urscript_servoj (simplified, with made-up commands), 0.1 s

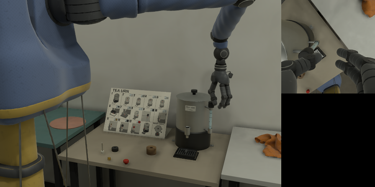R joints 100 51 -125 85 -63 8 -110, 810 -501 304, 0 0 -100, -57 -82 0, 32, tips 0 -26 176, 15 29 178, -15 29 178. Torso joints 924. Base. Camera -774 -907 779, 85 47 -26, 48 -88 -1
servoj([1.7401, 0.8823, -2.1826, 1.4905, -1.0959, 0.1407, -1.9266])
rq_move(201)
set_thumb([0.000, -0.026, 0.176])
set_index([0.015, 0.029, 0.178])
set_middle([-0.015, 0.029, 0.178])
set_torso([0.924])
set_base([0.000, 0.000, 0.0000])

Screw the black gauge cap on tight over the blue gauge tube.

servoj([1.7463, 0.8795, -2.1919, 1.5136, -1.0891, 0.1360, -1.9988])
rq_move(196)
set_thumb([0.000, -0.030, 0.177])
set_base([0.000, 0.000, 0.0004])
